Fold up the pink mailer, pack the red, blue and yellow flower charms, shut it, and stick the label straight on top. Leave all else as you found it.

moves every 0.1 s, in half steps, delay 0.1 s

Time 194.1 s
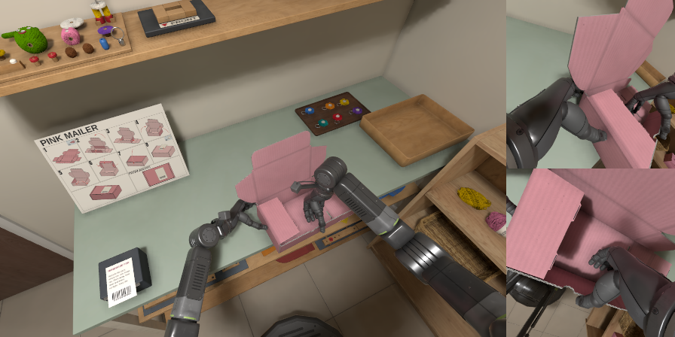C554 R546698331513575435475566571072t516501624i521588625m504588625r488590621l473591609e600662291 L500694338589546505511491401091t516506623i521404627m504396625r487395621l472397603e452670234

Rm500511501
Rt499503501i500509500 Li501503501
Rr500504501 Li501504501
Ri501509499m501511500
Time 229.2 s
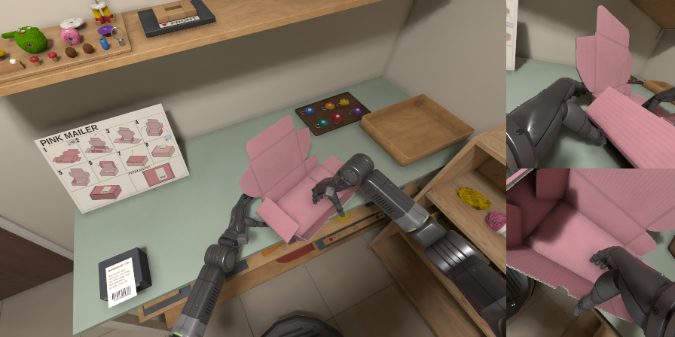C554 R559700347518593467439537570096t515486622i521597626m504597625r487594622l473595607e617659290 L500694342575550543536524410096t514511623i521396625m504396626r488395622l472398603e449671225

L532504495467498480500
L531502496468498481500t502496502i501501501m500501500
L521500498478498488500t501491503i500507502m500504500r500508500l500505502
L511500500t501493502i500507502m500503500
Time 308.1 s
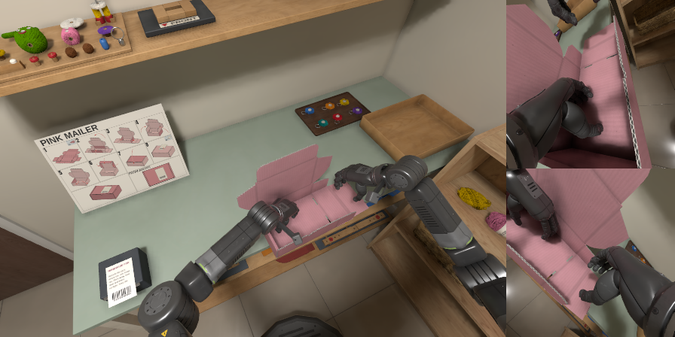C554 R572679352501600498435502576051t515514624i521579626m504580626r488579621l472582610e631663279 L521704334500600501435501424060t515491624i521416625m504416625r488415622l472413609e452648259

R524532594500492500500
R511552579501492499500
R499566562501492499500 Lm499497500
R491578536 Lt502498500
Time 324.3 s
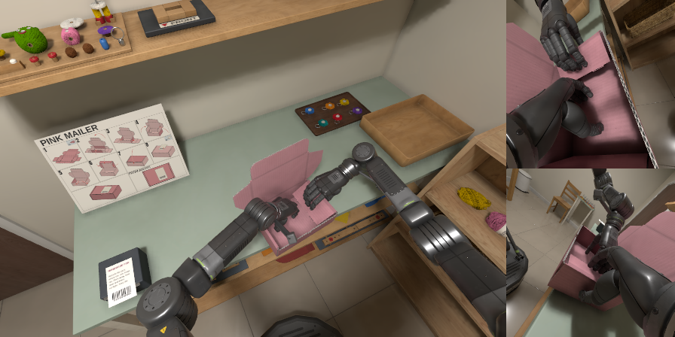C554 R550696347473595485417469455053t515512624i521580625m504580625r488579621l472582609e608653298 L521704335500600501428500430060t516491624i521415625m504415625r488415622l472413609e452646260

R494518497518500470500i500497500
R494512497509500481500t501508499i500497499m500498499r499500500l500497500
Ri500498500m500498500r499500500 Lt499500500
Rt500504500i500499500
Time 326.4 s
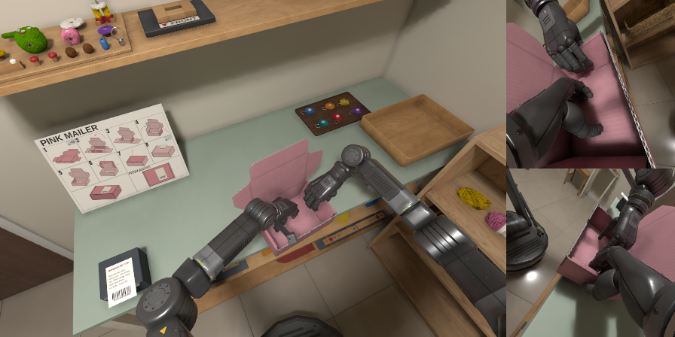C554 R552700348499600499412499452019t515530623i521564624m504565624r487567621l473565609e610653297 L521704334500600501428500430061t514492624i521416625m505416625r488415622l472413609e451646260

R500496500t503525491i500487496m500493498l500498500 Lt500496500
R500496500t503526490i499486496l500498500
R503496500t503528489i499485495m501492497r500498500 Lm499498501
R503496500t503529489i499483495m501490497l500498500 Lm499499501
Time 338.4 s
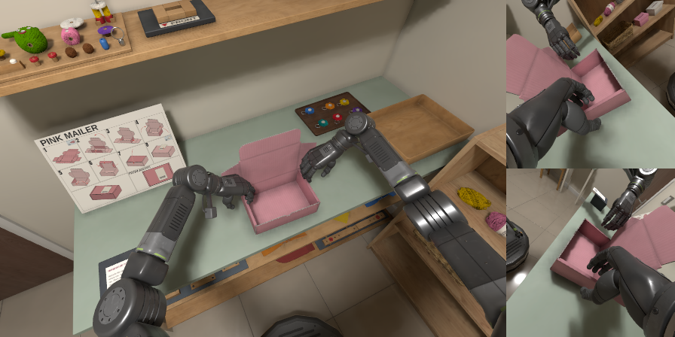C554 R549680366494600498406494467041t515519624i521575626m504575625r487575621l473577609e601638307 L483680341505600502408505461040t515480624i521426626m504425625r488425622l472423609e439633258

R507494496t500497500i500503499m500503500r500504500l500503500 L505498494t500497500i500505499m500503500r500503500l500503500
R532476486t500491500i500508499m500509500r500509500l500509500 L532502484500506503500t500495500i500507499m500505500r500505500l500506500
R560462477500502500500i500508500e565508490 L559508473499512504500m500505500r500505500
R574462474500514500500 L552510477t500496500m500505500r500505500l500504500
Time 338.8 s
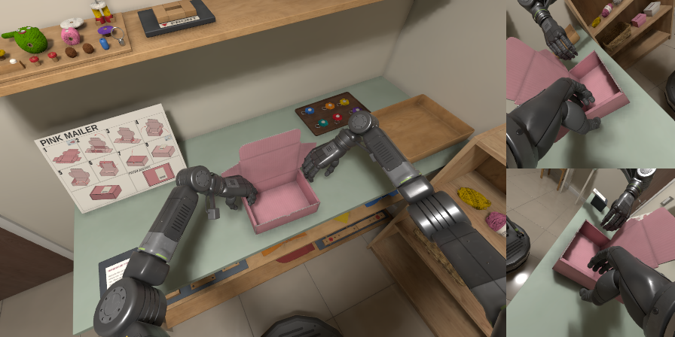C554 R553677365494600499406494467052t514514624i521580625m504580625r487581621l473583609e603639306 L487681339504600502407504464032t515477624i521431625m504429625r488428622l472427609e439633258

R574472474500528500500 L525512488499506501500t500496499m500501500
R564478476500536500500 L504514496t501486497i500507499m500503499
R556480479500538500500 L499514499t500498500i500500501m500501500l500501500
R552484480500540500500 L499514499t501492498i500504499m500504499
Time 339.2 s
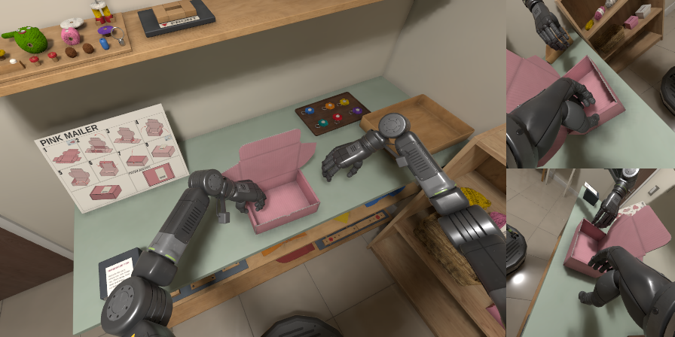C554 R567672360494600500401494486059t515510624i521583626m504584625r487583621l473586609e621644300 L492684337503600501405503468019t515468623i521436625m504432625r488432622l472430609e441634259

R552486480499542501500 L499516499t499506502i500497501m500500501
R552488480500542503500 L500516497
R550488482501540501500 L500516497
R549490480500540500500 L499514499t500503500m500499500
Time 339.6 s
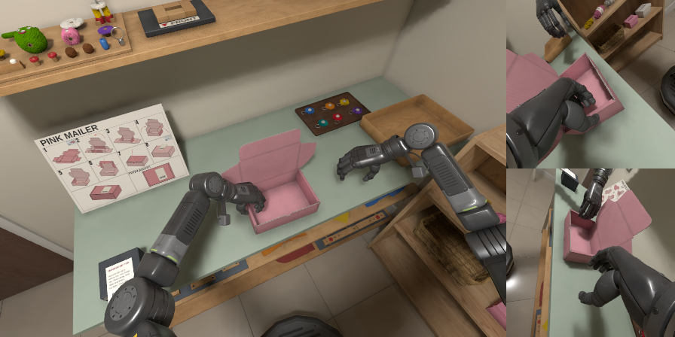C554 R577669356493600502401493515059t515510624i521583626m504584625r487583621l473586609e635648291 L492687337503600500405503468023t515472624i521434626m504433626r488432622l472430609e442636259

R549490480500540500500 L497514497
R550492482500540500500 L497512497
R552492480501542501500 L499512499
R555494477501540501500 L499510499
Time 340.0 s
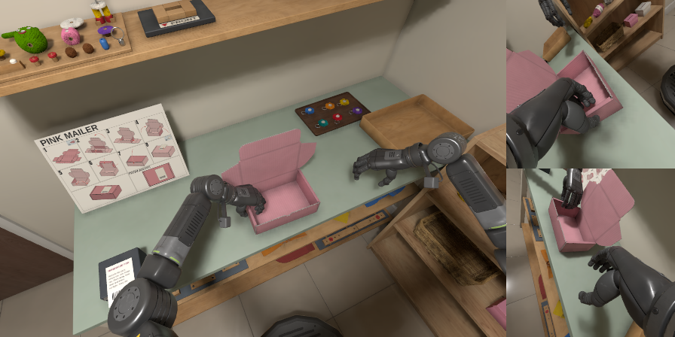C554 R588668353494600505410493542059t515510624i521583626m504584625r487583621l473586609e647648281 L492690337503600500405503468026t515474624i521433626m504433625r488432622l472430609e443637259

R557494477500540500500 L500510497
R560494477500540500500 L500508497
R560496477500540500500 L500508497
R562496476500540500500 L499508499
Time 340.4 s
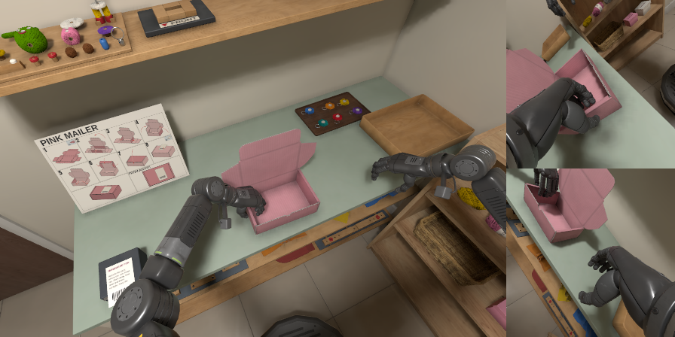C554 R600667349495600507426491566059t515510624i521583626m504584625r487583621l473586609e657646269 L492692337503600500405503468026t515474624i521433626m504432625r488432622l472430609e443639259

R564496476500542500500 L499508499
R566496474500542500500 L499506499
R566496474500540500500 L497506497
R567496476500540500500 L497506497
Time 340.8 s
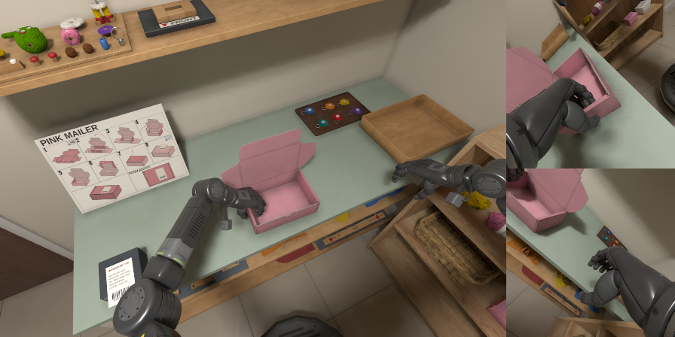C554 R613667344496600509448491585059t515510624i521583626m504584625r487583621l473586609e665643257 L492694337503600500405503468026t515474624i521433626m504432625r488432622l472430609e444639259

R569496474500540500500 L499506499
R570496473500542500500 L499506499
R570498473499542499500 L500506497
R570498473499540499500 L499506499
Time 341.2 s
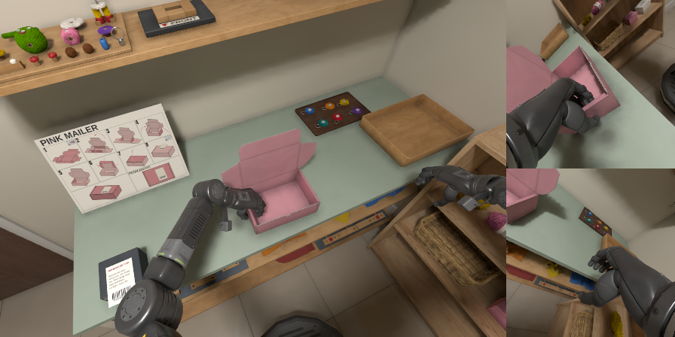C554 R629666339498599510478490597059t515510624i521583626m504584625r487583621l473586609e667647244 L492696337503600501405503468026t515474624i521433626m504432625r488432622l472430609e445640259

R571498474500540500500 L499506499
R573498473501540499500 L499504499e497496500
R569498474499538499500 L499502499
R545498482499526499500 L497500497
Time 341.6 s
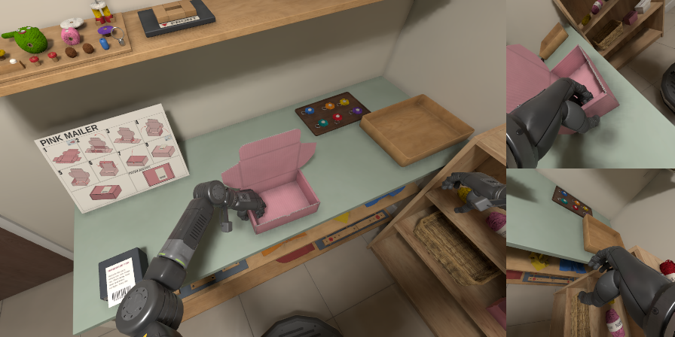C554 R642666334500599511502489599059t515510624i521583626m504584625r487583621l473586609e665651237 L492697337503600501405503468026t515474624i521433626m504432625r488432622l472430609e445640259

hold
hold
hold
hold
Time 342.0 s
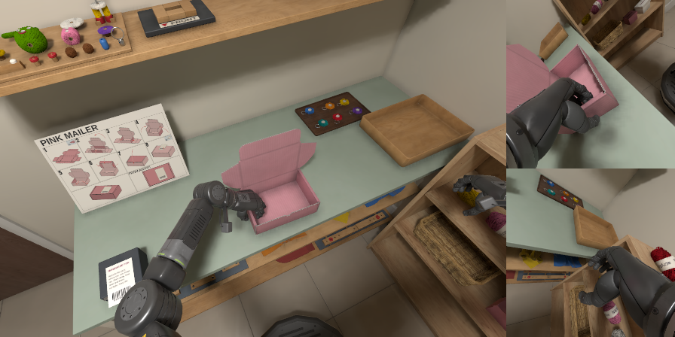C554 R646666333501599510510489599059t515510624i521583626m504584625r487583621l473586609e664652235 L492697337503600501405503468026t515474624i521433626m504432625r488432622l472430609e444640259

hold
hold
R496498499
hold
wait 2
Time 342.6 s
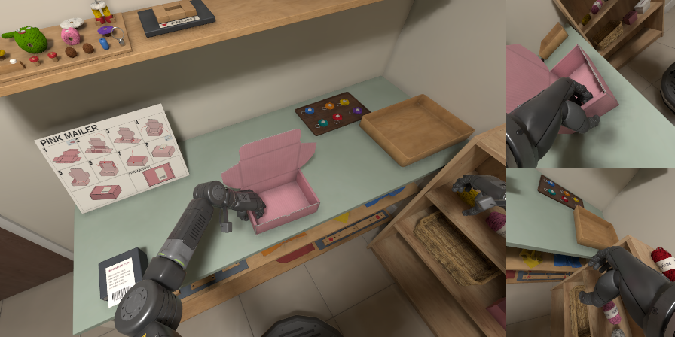C554 R646666333502599510510490599059t515510624i521583626m504584625r487583621l473586609e664652235 L492697337503600501405503468026t515474624i521433626m504432625r488432622l472430609e444640259

L498500496501500499500
hold
L497500494
hold
hold
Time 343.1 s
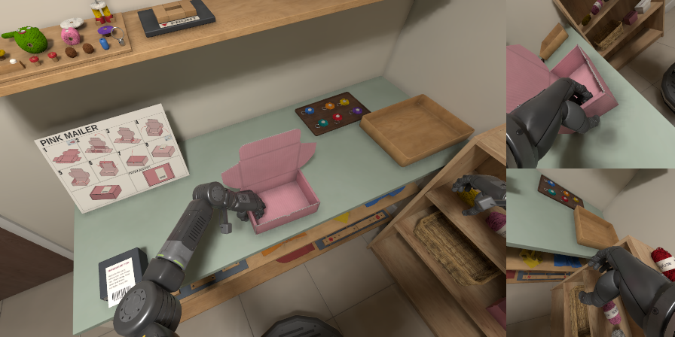C554 R646666333502599510510490599059t515510624i521583626m504584625r487583621l473586609e664652235 L492698336503600501405504468026t515474624i521433626m504432625r488432622l472430609e444640258

hold
hold
hold
L497498500
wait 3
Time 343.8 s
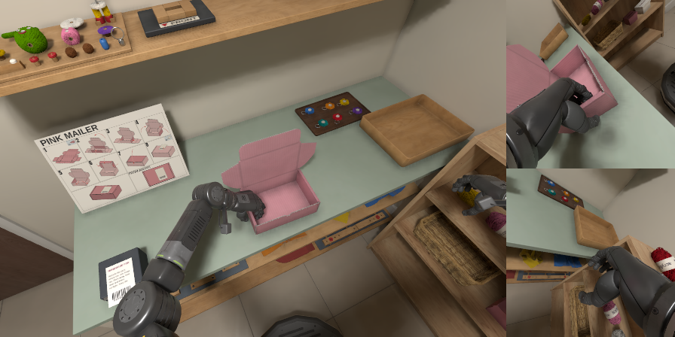C554 R646666333501599510510490599059t515510624i521583626m504584625r487583621l473586609e664652235 L491698336504600501405504468026t515474624i521433626m504432625r488432622l472430609e444640258

Lt500495500i500506500m500505500r500505500l500505500
hold
Li500507499m500506499r500505500l500505500
Lt500496500i500507499m500506499r500505500l500505500
Li500506500m500505500r499505500l500505500
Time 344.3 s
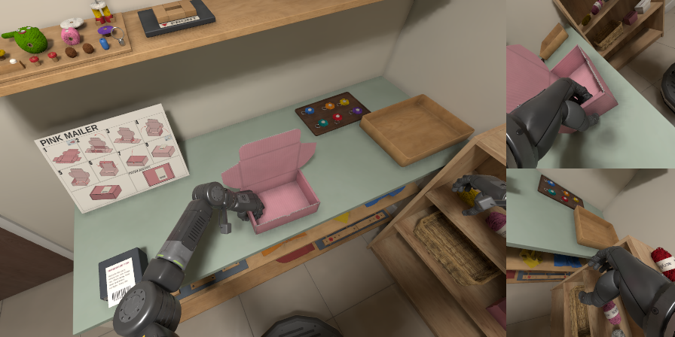C554 R646666333501599510510490599059t515510624i521583626m504584625r487583621l473586609e664652235 L491698336504600501405504468015t515469624i521440625m504438625r488438622l472436609e444640258

Lt500496500m500504500r500505500l500505500
Lt500496500i499500500m500504500r500505500l500505500
Lt500501500i500499499m500505500r500506500l500505500
Lt500501500r500506500l500505500
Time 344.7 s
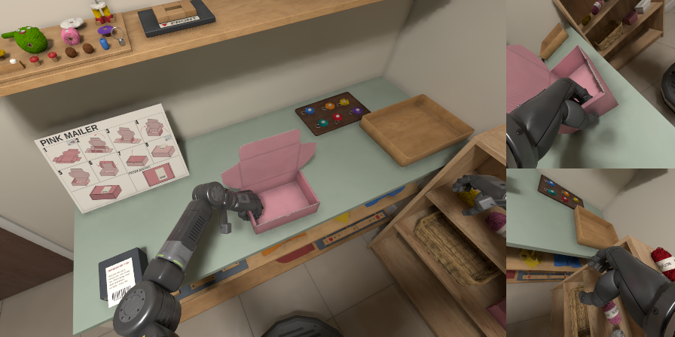C554 R646666333501599510510490599059t515510624i521583626m504584625r487583621l473586609e664652235 L491698336504600501405504468008t515466625i521443626m504444625r488444622l472442609e444640258

Lt501490497i500506498m500501499r500502499l500504500
Lt503473489i499514495m500503497r500503498l500503500
Lt505460480i499520491m500507495r501505498
Lt505460479i499521490m500509495r501506498l501502499
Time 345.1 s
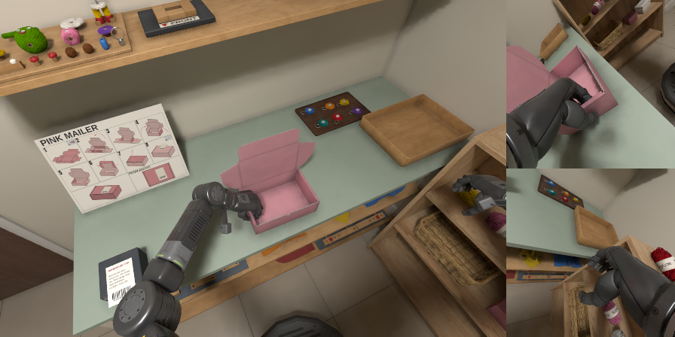C554 R646666333501599510510490599059t515510624i521583626m504584625r487583621l473586609e664652235 L491698336503600501405504468004t515464624i519445625m504445624r487446622l472447609e444640258

Lt505462480i500522490l501503499
Li502523489
Lt504464480i501525488
hold
L496500499501498501500
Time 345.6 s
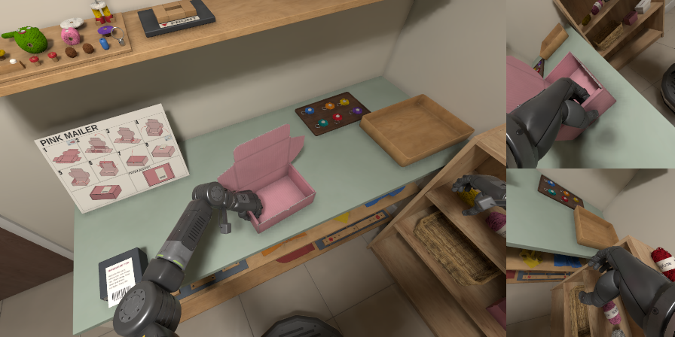C554 R646666333501599510510490599059t515510624i521583626m504584625r487583621l473586609e664652235 L491698336504600501406504467003t517462624i520443625m503446624r488448621l473450608e444640258

L483498500501492501500
L469498504500486500500
L461500507500482500500
L459500508500482500500t502464480l500499500
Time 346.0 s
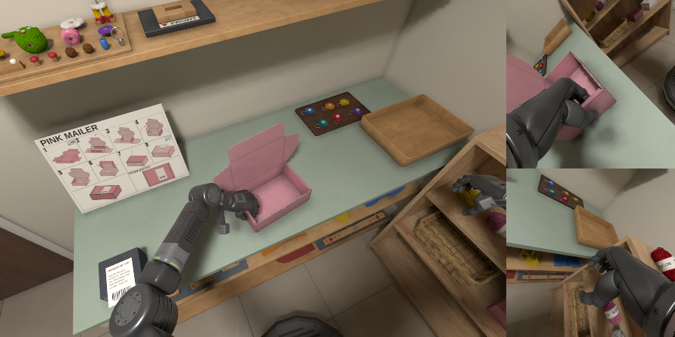C554 R646666333501599510510490599059t515510624i521583626m504584625r487583621l473586609e664652235 L488698337503600501408504461003t516462624i520444625m503446624r488448622l473450608e442640257

L459498508501482501500
L462498508501482501500
L476498505500488500500
L490498502
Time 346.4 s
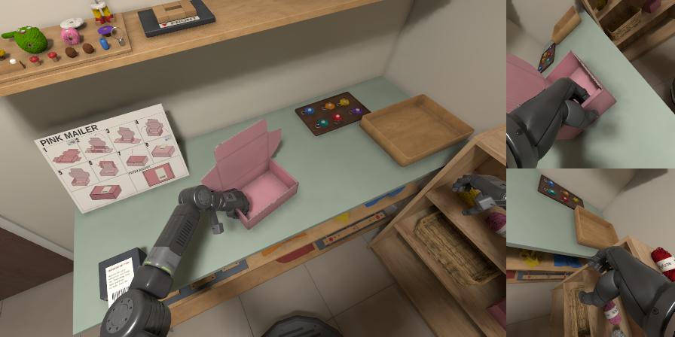C554 R646666333501599510510490599059t515510624i521583626m504584625r487583621l473586609e664652235 L480698339503600502413504451003t516462624i520444625m503446624r488448622l473449608e439640254

hold
Lt501465481r501505498
hold
Lt500481492i500513495m501504498r500502499
Lt501500500i500501500m500501500r499500500
Lt500501500i500499500m500499500r500499500l500499500
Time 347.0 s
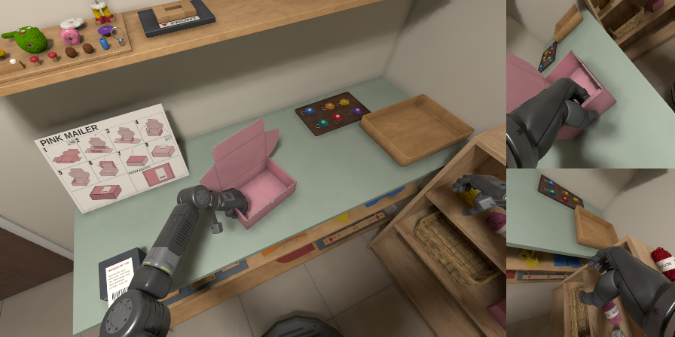C554 R646666333501599510510490599059t515510624i521583626m504584625r487583621l473586609e664652235 L480698339503600502414504450004t516463624i520443625m504445624r488448622l473449608e439640254

Lt500501500i500498500m500498500r500498500l500498500
L499500499t500501500i500498500m500497500r501497500l500497500
Li500497500m500497500r500497500l500497500
Lt499508499i500492499m500492500r500492499l498488501
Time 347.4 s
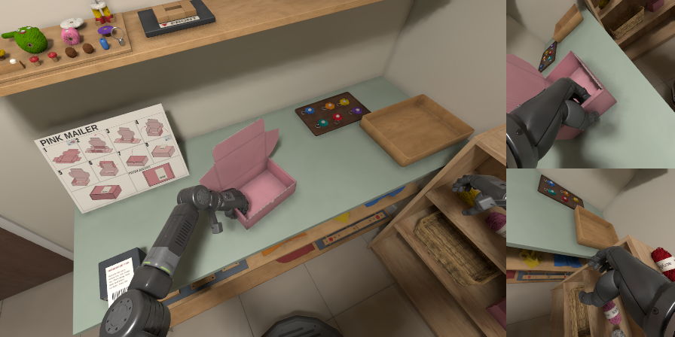C554 R646666333501599510510490599059t515510624i521583626m504584625r487583621l473586609e664652235 L480698339503600502414504450009t516466624i520441626m503443625r488445622l473446608e439640254

Lt499513500i501488500m500487501r500487500l499483501
Lt499511500i501490500r500489500l500488501
Li501495500r500490500l501491500
Lt500501500m501498500l500495500
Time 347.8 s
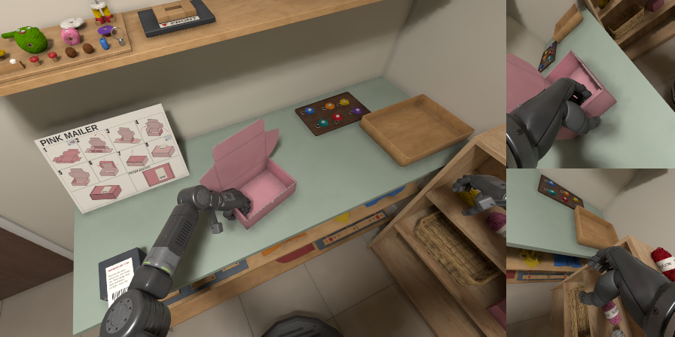C554 R646666333501599510510490599059t515510624i521583626m504584625r487583621l473586609e664652235 L480698339503600502414504450033t515477624i521429625m503430626r488433622l472431610e439640254

hold
hold
hold
L499464499t500503500i500497500m500497500r500497500l500497500
L499428499
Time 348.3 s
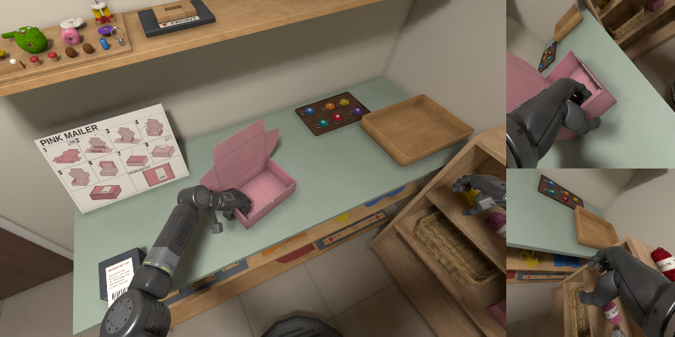C554 R646666333501599510510490599059t515510624i521583626m504584625r487583621l473586609e664652235 L480698339503600502414504450034t515478624i521429625m504429625r488428621l472426610e439640254

L500404494m500497500e472456498
L504406484500498500500
L512416467501492499500
L520432450503484497500
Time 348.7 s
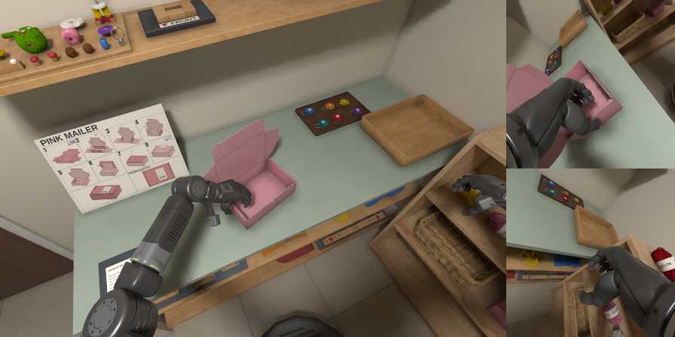C554 R646666333501599510510490599059t515510624i521583626m504584625r487583621l473586609e664653235 L480681338503600502414504449039t515480624i521426625m504426626r488425621l472424610e434633254

L521452437504474496500
L519466430504468493500
L516476422504464493500
L515480418504464493500
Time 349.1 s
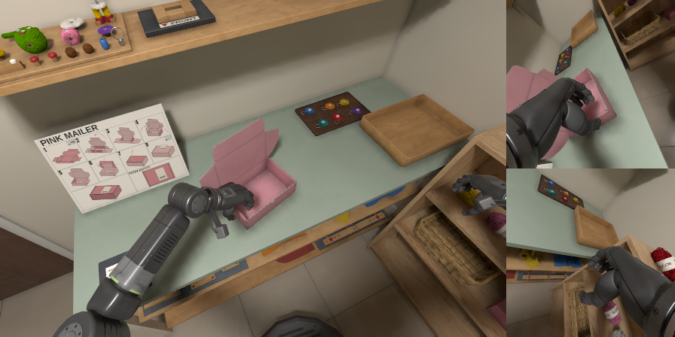C554 R646666333501599510510490599059t515510624i521583626m504584625r487583621l473586609e664653235 L484671327505600506423507436040t515480624i521426625m504425626r488425621l472424610e425630243

L516486408505464491500
L513492408505466491500
L508496439503478494500e480494451
L504496476
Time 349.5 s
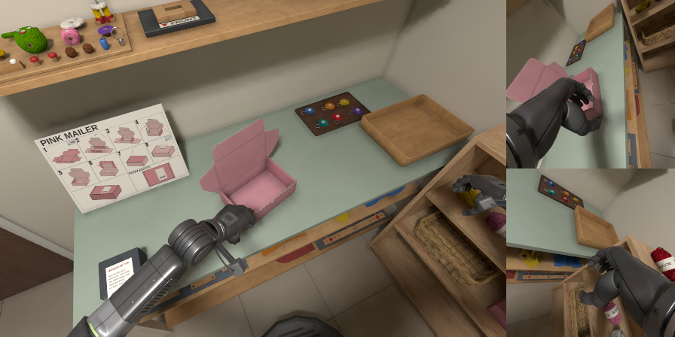C554 R646666333501599510510490599059t515510624i521583626m504584625r487583621l473586609e664653235 L488668309507599512442514420040t515480624i521426625m504425626r488425621l472424610e417629227

hold
hold
hold
L497500500
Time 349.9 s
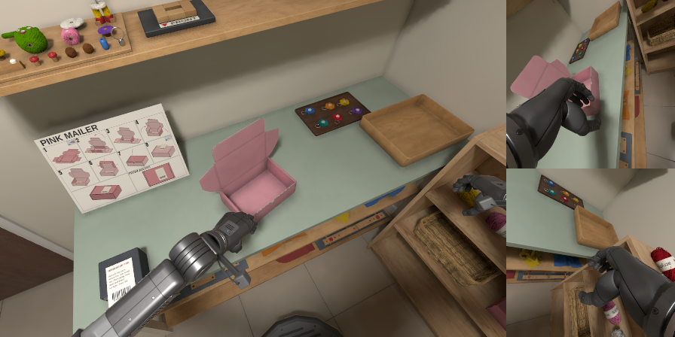C554 R646666333501599510510490599059t515510624i521583626m504584625r487583621l473586609e664652235 L488667306508599512445514417040t515480624i521426625m504425626r488425621l472424610e416629225

hold
L496502499
hold
hold
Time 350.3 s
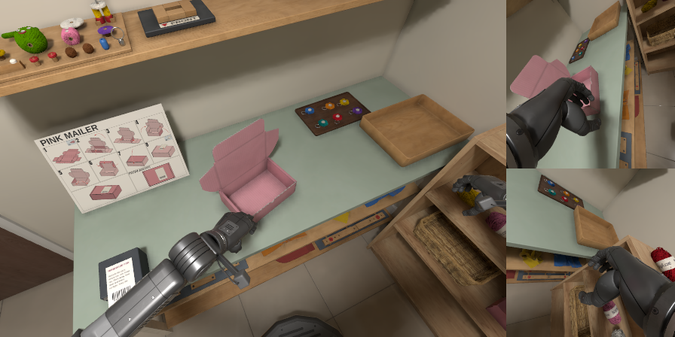C554 R646666333501599510510490599059t515510624i521583626m504584625r487583621l473586609e664652235 L488668306508599512445514418040t515480624i521426625m504425626r488425621l472424610e416629225

hold
Re493510502
Re473534511
Re450560521
Re434570532
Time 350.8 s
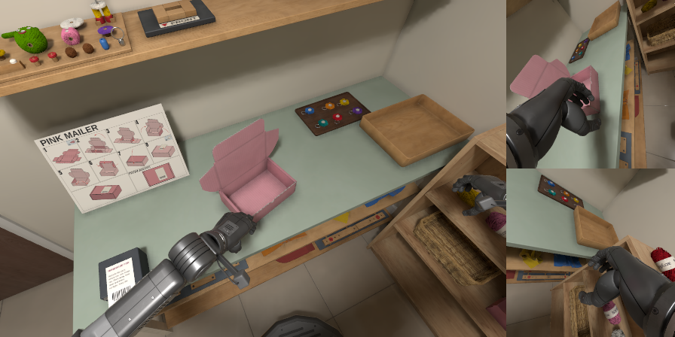C554 R646666333501599510510489599059t515510624i521583626m504584625r487583621l473586609e662655236 L488668306508599512445514418040t515480624i521426625m504425626r488425621l472424610e416628225

Re427568536
Re425560539
R497500500e422552542
Re418546546
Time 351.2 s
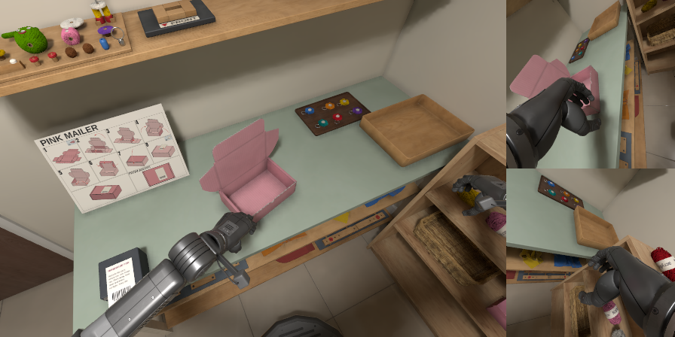C554 R646666333501599511510489599059t515510624i521583626m504584625r487583621l473586609e648668243 L488668306508599512445514418040t515480624i521426625m504425626r488425621l472424610e416629225

Re417540550
R497498500e425528547
Re454514531
hold
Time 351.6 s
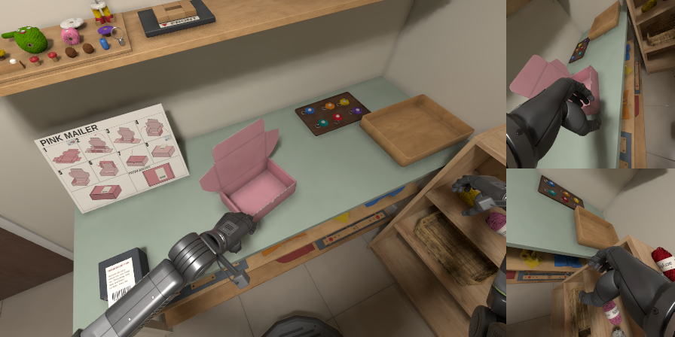C554 R646666333501599511510489599059t515510624i521583626m504584625r487583621l473586609e632677252 L488668306508599512445514418040t515480624i521426625m504425626r488425621l472424610e416629225

hold
L500498500
B500498503
B500494511
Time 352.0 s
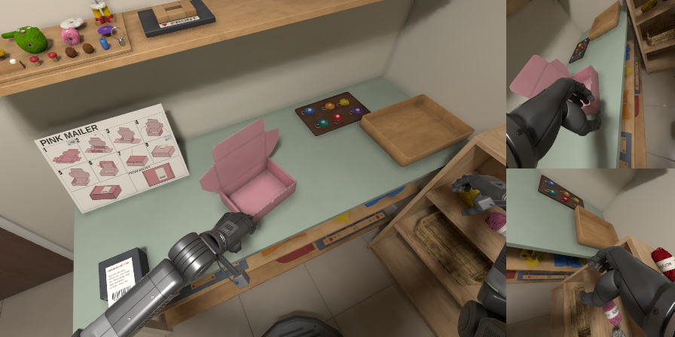C554 R646666333502599510510489599059t515510624i521583626m504584625r487583621l473586609e630677254 L488668306508599512445514418040t515480624i521426625m504425626r488425621l472424610e416629225

B500488520
B500482529
B500478537
B500473547
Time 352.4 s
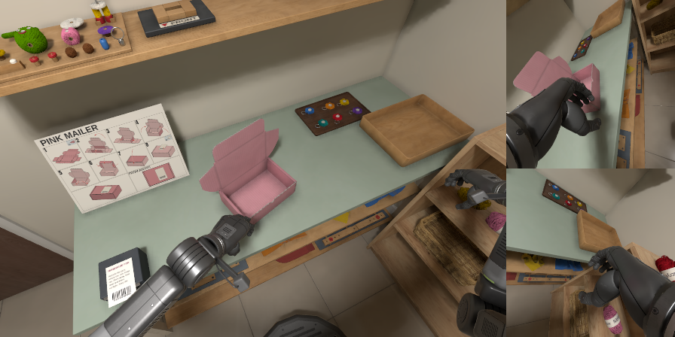C554 R643665339502599511505489599059t515510624i521583626m504584625r487583621l473586609e632677260 L487668304508599512450514415040t515480624i521426625m504425626r488425621l472424610e420629219

B500468554
B500464560
B501461566
B501458571
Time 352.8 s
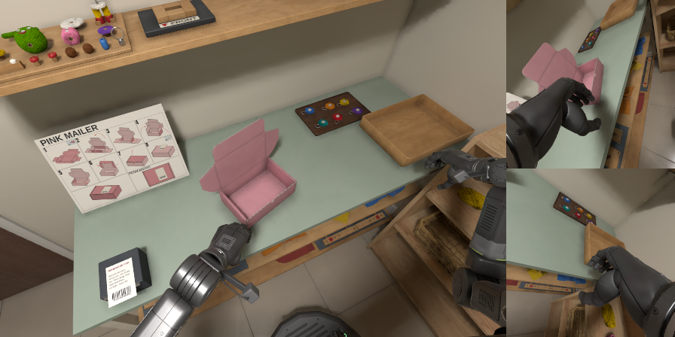C554 R635665357500599511489489599059t515510624i521583626m504584625r487583621l473586609e636677277 L486668298505599513464514408040t515480624i521426625m504425626r488425621l472424610e433629204

B501455576
B502454578
B502452581
B502452582
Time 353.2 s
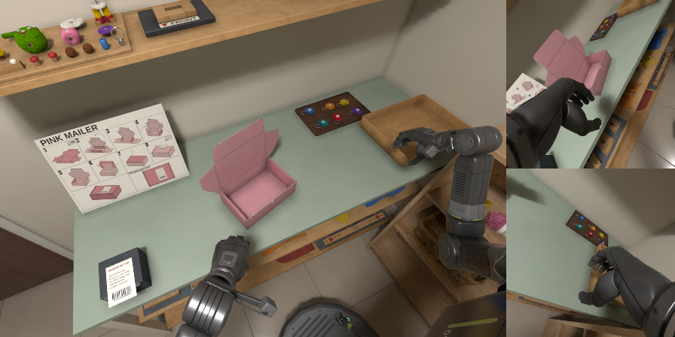C554 R619666380497599510467489594059t515510624i521583626m504584625r487583621l473586609e637677303 L487668289502599514485514402040t515480624i521426625m504425626r488425621l472424610e456629186

B502452582
B502452581
B501454578
B501456575
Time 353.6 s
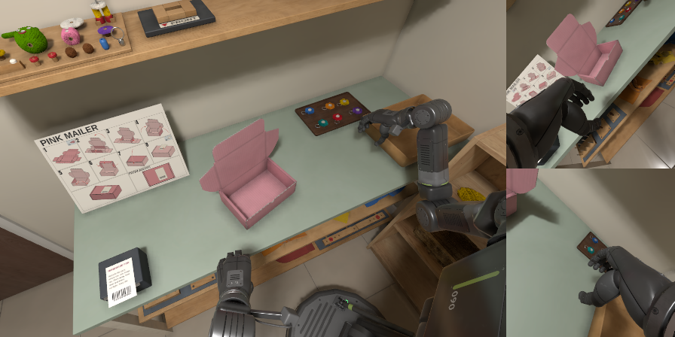C554 R592666403494599509443489581059t515510624i521583626m504584625r487583621l473586609e630677336 L490668280498599514513514402040t515480624i521426625m504425626r488425621l472424610e492629170

B502458571
B501461566
B501464561
B501469554
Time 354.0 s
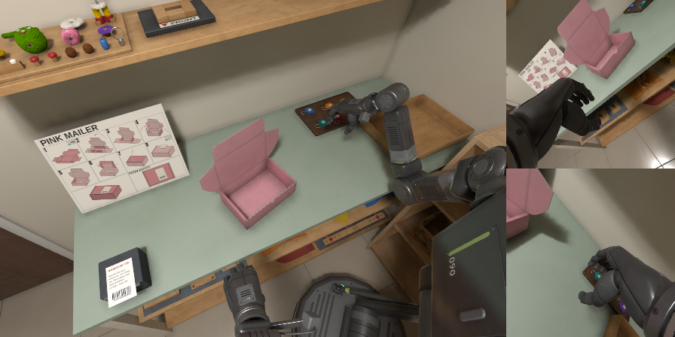C554 R570666414493599508429489569059t515510624i521583626m504584625r487583621l473586609e622677353 L493668274496599514531514406040t515480624i521426625m504425626r488425621l472424610e512629167

B500473546
B500477539
B500482531
B500488521
